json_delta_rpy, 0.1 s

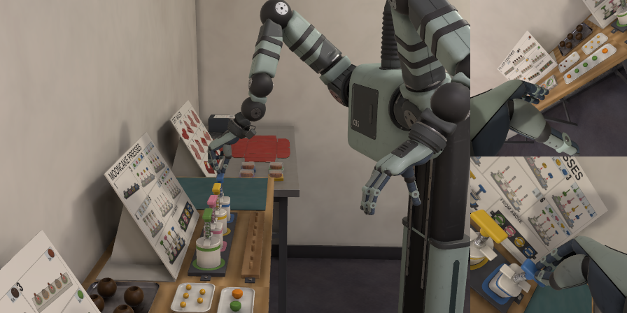R 464 -222 151, 0 0 -100, 94 -33 0, 0, tips 13 30 105, 20 42 106, 5 44 106, -8 34 55. L 307 471 273, 0 0 -100, -100 0 0, 81, tips 13 10 103, 18 -89 104, 3 -89 105, -11 -90 102. Base. Camera 805 1329 625, -23 -94 -26, -97 25 -2

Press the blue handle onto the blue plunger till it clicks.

{"right": {"position": {"x": 0.1, "y": 0.0, "z": -1.8}, "thumb": {"thumb_x": 0.0, "thumb_y": 2.0, "thumb_z": 0.3}}}
